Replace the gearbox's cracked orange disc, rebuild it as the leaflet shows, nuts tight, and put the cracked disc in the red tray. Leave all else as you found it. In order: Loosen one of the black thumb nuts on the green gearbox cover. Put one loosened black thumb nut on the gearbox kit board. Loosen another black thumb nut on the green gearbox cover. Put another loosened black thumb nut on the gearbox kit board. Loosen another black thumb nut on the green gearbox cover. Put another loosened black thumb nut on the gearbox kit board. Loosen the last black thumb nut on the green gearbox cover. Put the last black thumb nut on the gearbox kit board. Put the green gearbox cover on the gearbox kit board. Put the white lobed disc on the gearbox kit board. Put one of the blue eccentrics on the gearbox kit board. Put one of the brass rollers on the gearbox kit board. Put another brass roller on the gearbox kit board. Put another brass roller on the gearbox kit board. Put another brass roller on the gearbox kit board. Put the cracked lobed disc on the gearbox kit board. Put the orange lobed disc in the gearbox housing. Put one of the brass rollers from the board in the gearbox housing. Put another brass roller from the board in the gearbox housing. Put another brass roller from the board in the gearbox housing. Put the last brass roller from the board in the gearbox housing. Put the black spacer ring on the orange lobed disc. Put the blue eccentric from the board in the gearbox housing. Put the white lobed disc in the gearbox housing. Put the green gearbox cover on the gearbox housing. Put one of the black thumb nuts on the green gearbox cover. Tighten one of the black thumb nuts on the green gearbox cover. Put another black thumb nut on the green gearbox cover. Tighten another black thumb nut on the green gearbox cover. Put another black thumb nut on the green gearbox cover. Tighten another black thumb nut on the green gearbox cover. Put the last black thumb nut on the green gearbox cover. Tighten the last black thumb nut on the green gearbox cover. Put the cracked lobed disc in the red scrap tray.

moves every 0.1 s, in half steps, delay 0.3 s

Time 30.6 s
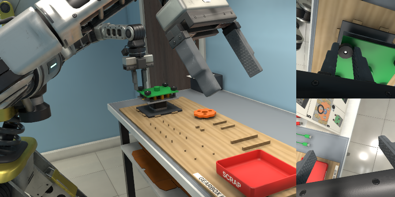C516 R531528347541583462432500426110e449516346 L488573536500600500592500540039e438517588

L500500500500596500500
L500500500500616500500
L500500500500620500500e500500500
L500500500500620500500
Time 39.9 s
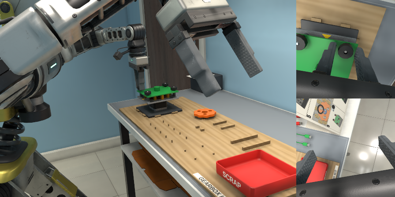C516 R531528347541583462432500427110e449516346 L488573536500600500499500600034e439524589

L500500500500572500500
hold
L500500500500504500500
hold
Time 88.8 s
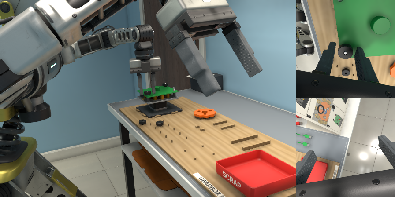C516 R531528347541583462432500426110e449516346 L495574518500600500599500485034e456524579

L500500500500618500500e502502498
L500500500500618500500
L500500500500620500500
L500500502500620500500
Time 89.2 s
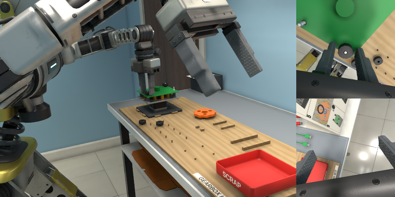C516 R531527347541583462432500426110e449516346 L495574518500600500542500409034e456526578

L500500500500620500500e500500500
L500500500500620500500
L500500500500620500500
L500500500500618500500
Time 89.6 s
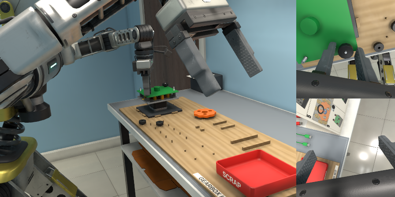C516 R531528347541583462432500427110e449516346 L495574518500600500457500410034e456527579

L500500500500618500500
L500500500500620500500e502504498
L500500500500620500500
L500500500500620500500
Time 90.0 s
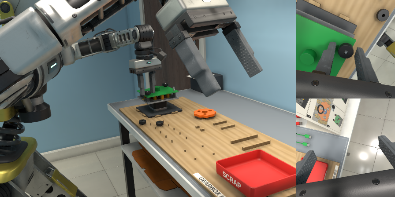C516 R531528347541583462432500427110e449516346 L495574518500600500406500465034e457528578

L500500500500620500500e500500500
L500500500500620500500
L500500500500618500500
L500500500500618500500
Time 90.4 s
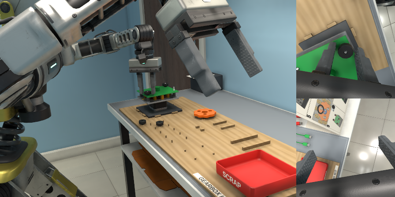C516 R531528347541583462432500426110e449516346 L495574518500600500420500559034e457529578

L500500500500620500500e502502498
L500500500498620500500
L500502500498620500500
L500502500500620500500
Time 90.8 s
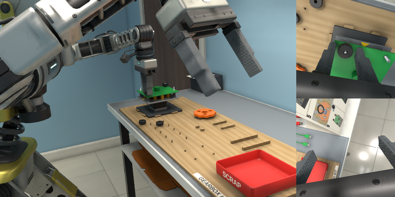C516 R531527347541583462432500426110e449516346 L495573518500600500494500600034e457530578

L500498500500612500500e500500500
L500498500500570500500
L500500500500526500500
hold
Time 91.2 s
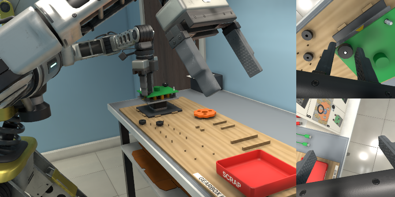C516 R531528347541583462432500427110e449516345 L495574518500600500569500572034e457531578

hold
L500500500500500500480
hold
hold
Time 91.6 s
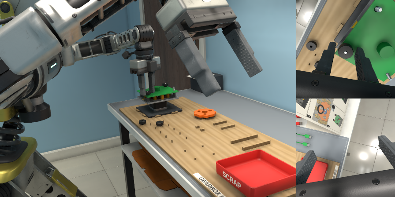C516 R531527347541583462432500426110e449516346 L495574518500600500573500569034e457531578

hold
L500500500500490500500
L500500500500450500500
L500500500500406500500
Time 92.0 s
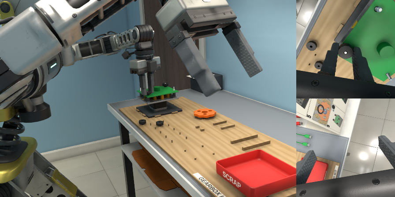C516 R531527347541583462432500426110e449516346 L495574518500600500573500569025e457531578

L500500500500384500500e496492504
L500500500500380500500
L500500500500380500500
L500500500500380500500
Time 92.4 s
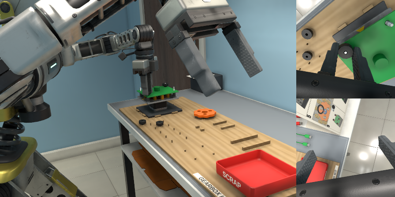C516 R531528347541583462432500427110e449516346 L495574518500600500513500599025e457531578

L500500500500380500500
L500500500502380500500e500492500
L500500500502378500500
L500500500500378500500
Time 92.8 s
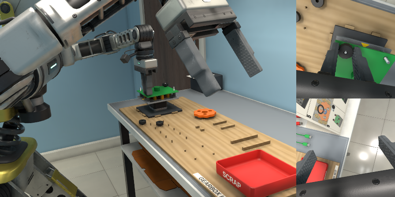C516 R531527347541583462432500427110e449516346 L495574518500600499440500580025e457530578

L500500500500380500500e498494502
L500500500500380500500
L500500500500380500500
L500500500500380500500e500490498
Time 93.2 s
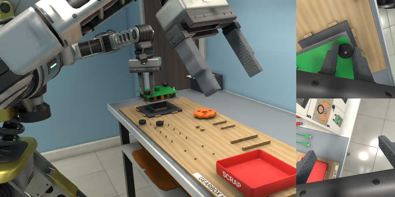C516 R531528347541583462432500426110e449516346 L495574518500600500400500504025e457529578

L500500500500380500500
L500500500500378500500
L500500500500378502500
L500500500500380502500e500488498
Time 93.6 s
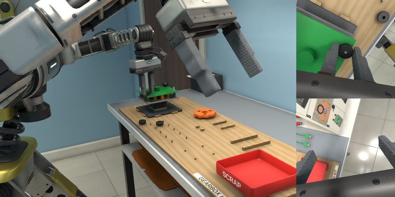C516 R531528347541583462432500427110e449516346 L495573518500600500442500418025e456527578

L500500500500380500500
L500500500500380500500
L500500500500380500500
L500500500500380500500
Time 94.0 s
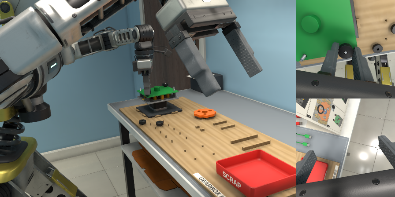C516 R531528347541583462432500427110e449516346 L495573518500600500527500404025e456526578

L500500500500378500500e498490500
L500500500500378500500
L500500500500380500500
L500500500500388500500
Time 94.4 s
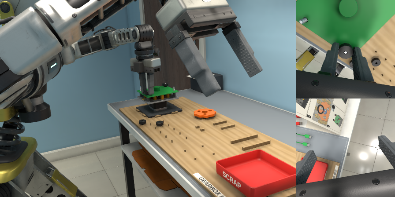C516 R531528347541583462432500426110e449516346 L495573518500600500587500450025e456525579

L500500500500428500500
hold
hold
hold
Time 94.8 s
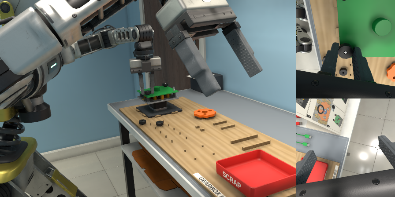C516 R531527347541583462432500427110e449516346 L495573518500600500598500522025e456524579

L500500500500504502515
L500500500500516500509
L500500500500556500500e498496502
L500500500500596500500
L500500500500616500500
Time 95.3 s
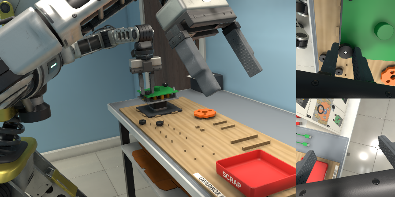C516 R531528347541583462432500426110e449516346 L495573518500600500598500519034e456524578

L500500500500620500500
L500500500500620500500e502502498
L500500500500620500500
L500500500500618500500
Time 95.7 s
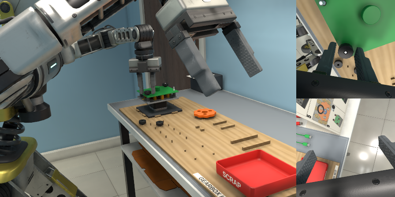C516 R531528347541583462432500426110e449516346 L495573518500600500583500444034e456525579

L500500500500618500500
L500500500500620500500
L500500500500620500500e500500500
L500500500500620500500
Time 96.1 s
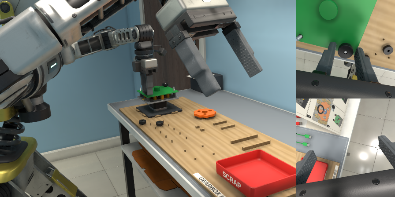C516 R531528347541583462432500427110e449516346 L495573518500600500521500402034e456526578

L500500500500620500500
L500500500500620500500
L500500500500618500500
L500500500500618500500e500500500
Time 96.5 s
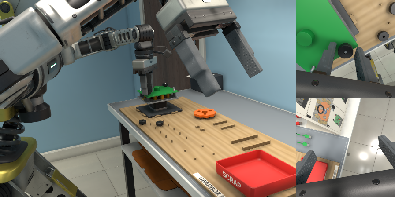C516 R531528347541583462432500427110e449516346 L495573518500600500438500422034e456527578

L500500500500620500500
L500500500500620500500
L500500500500620500500
L500500500500620500500e502502498
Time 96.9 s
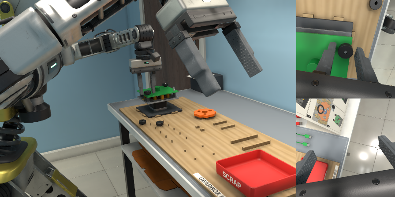C516 R531528347541583462432500426110e449516346 L495573518500600500400500497034e457528578

L500500500500618500500
L500500500498618500500
L500500500498620500500
L500500500500620500500e500498500
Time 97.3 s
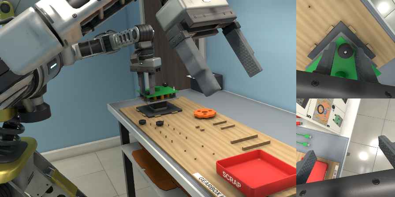C516 R531527347541583462432500426110e449516346 L495573518500600500443500582034e457529578

L500500500500620500500
L500500500500620500500
L500502500500612500500
L500500500500570500500
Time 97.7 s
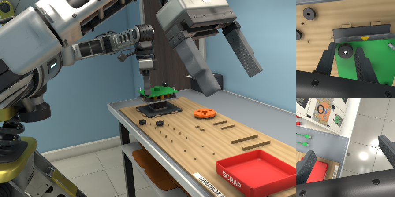C516 R531528347541583462432500426110e449516346 L495573518500600500516500599034e457530578

L500500500500526500500
L500500500
hold
L500500500500500500480
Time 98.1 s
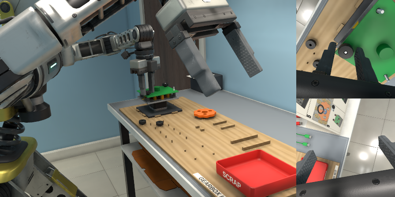C516 R531528347541583462432500427110e449516346 L495573518500600500572500569034e457531578

hold
hold
hold
L500500500500490500500
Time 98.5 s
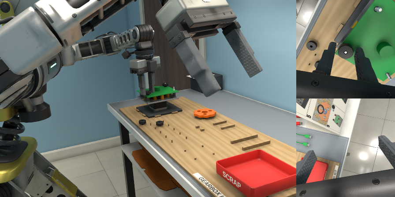C516 R531528347541583462432500427110e449516346 L495573518500600500573500569024e457532578

L500500500500450500500
L500500500500406500500e496492504
L500500500500384500500
L500500500500380500500
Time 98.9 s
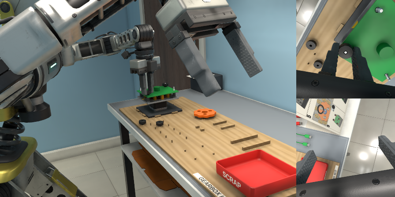C516 R531528347541583462432500427110e449516346 L495573518500600500561500579023e457532578

L500500500500380500500
L500500500500380500500e496492504
L500500500500380500500
L500500500502380500500
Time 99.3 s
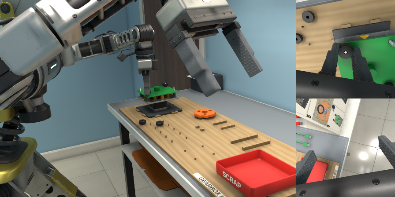C516 R531527347541583462432500426110e449516346 L495573518500600500469500595023e457531578

L500500500502380500500
L500500500500380500500e500492498
L500500500500380500500
L500500500500378500500
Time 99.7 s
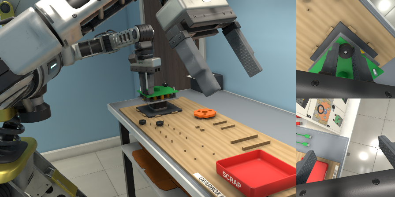C516 R531528347541583462432500426110e449516346 L495573518500600500407500537023e457529578

L500500500500378500500
L500500500502380500500e500490500
L500500500502380500500
L500500500500380500500
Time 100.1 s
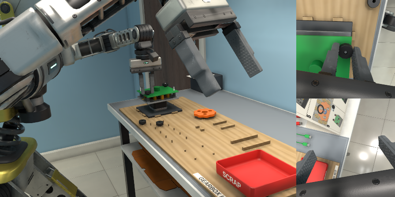C516 R531528347541583462432500427110e449517346 L495573518500600499408500461023e457528578

L500500500500380500500
L500500500500380500500e498490500
L500500500500380500500
L500500500500380502500
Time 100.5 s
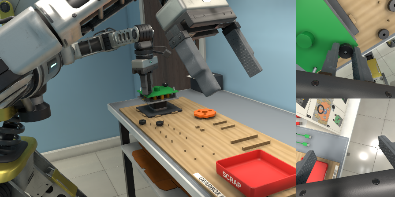C516 R531528347541583462432500427110e449516345 L495573518500600500472500404023e456527578

L500500500500378502500
L500500500500378500500e498490500
L500500500500380500500
L500500500500380500500
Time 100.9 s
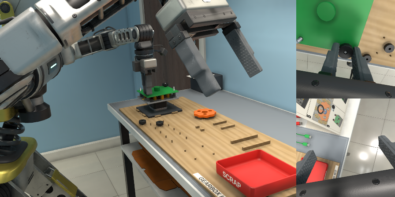C516 R531527347541583462432500427110e449516346 L495573518500600500566500424023e456526578

L500500500500380500500
L500500500500388500500e500490498
L500500500500428500500
L500500500500472500500
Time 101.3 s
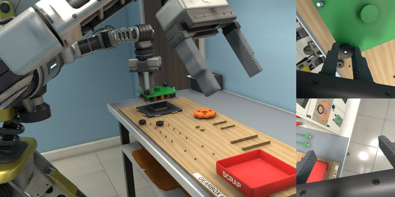C516 R531527347541583462432500427110e449516346 L495573518500600500600500502023e456524578

hold
hold
L500500500500506500515
L500500500500518500511
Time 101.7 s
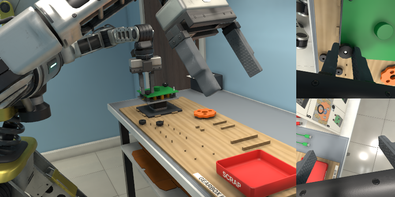C516 R531528347541583462432500426110e449516346 L495573518500600500597500524023e456523578

L500500500500556500500
L500500500500596500500
L500500500500616500500e502504498
L500500500500618500500
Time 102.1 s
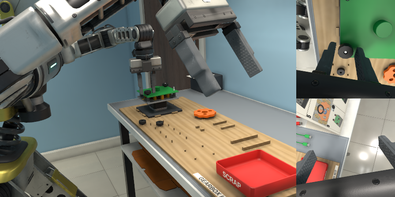C516 R531528347541583462432500427110e449516346 L495573518500600500600500495034e456524578

L500500500500618500500
L500500500500620500500
L500500500500620500500e500500500
L500500500500620500500
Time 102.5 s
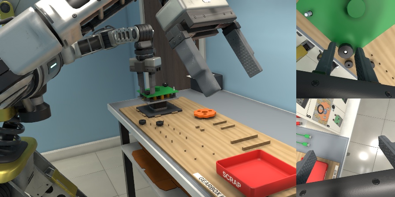C516 R531528347541583462432500427110e449516346 L495573518500600500561500421034e456525578

L500500500500620500500
L500500500500620500500
L500500500500618500500
L500500500500618500500e500500500
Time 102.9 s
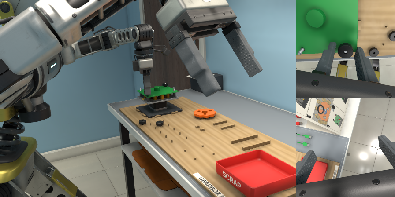C516 R531527347541583462432500426110e449516346 L495573518500600500488500401034e456526578

L500500500500620500500
L500500500500620500500
L500500500500620500500
L500500500500620500500
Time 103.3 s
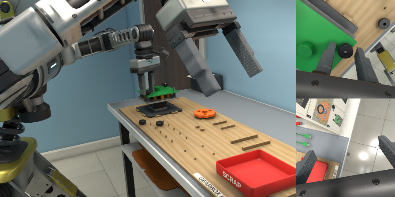C516 R531528347541583462432500427110e449516346 L495573518500600500416500446034e456527578

L500500500500620500500e500498500
L500502500500618500500
L500500500500618500500
L500500500500620500500
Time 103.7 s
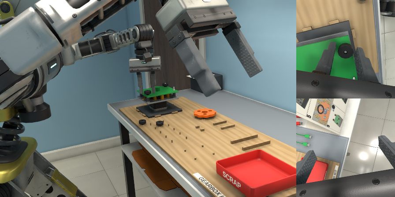C516 R531528347541583462432500427110e449516346 L495573518500600500405500531034e457529578

L500500500500620500500
L500500500498620500500e500504500
L500500500498620500500
L500500500500618500500
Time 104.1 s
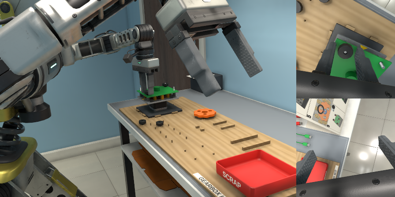C516 R531528347541583462432500426110e449516346 L495573518500600500463500593034e457530578

L500500500500618500500e500498500
L500500500500612500500
L500500502500572500500
L500500500
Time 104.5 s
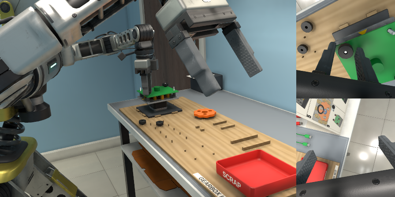C516 R531528347541583462432500427110e449516346 L495573518499600500547500588034e457531578

hold
hold
L500500500498500500480
hold
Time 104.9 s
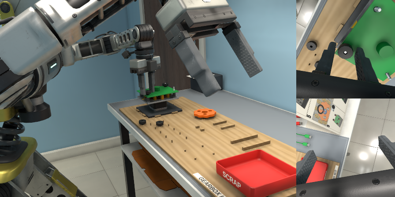C516 R531528347541583462432500427110e449516346 L495573518500600500573500569034e457531578

L500500500500500500500
hold
L500500500500474500500
L500500500500426500500
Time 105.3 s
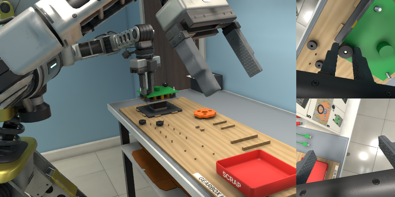C516 R531528347541583462432500426110e449516346 L495573518500600500573500569025e457531578

L500500500500392500500
L500500500502382500500e498490502
L500500500502380500500
L500500500500378500500
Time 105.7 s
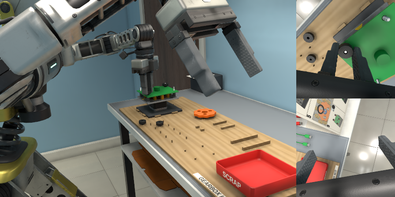C516 R531528347541583462432500426110e449516346 L495573518500600499524501597025e457531578

L500500500502380500500
L500500500502380500500
L500500500500380500500e498494502
L500500500500380500500
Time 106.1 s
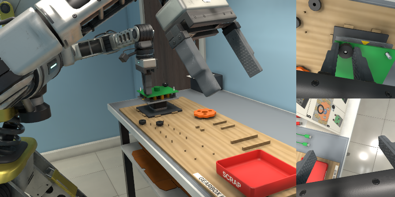C516 R531527347541583462432500427110e449516346 L495573518500600500440500580025e457530578

L500500500502380500500
L500500500500378500500e500492498
L500500500500378500500
L500500500500380500500
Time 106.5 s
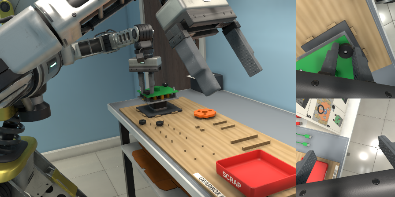C516 R531528347541583462432500427110e449516345 L495573518500600500400500505025e457529578

L500500500500380500500e498494502
L500500500500380500500
L500500500500380500500
L500500500500380500500e500490498
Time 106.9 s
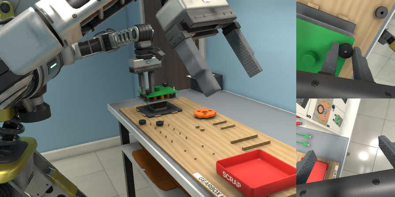C516 R531527347541583462432500426110e449516346 L495573518500600500433500425025e457528578

L500500500500378500500
L500500500500378500500
L500500500500380500500
L500500500500380500500e498488500
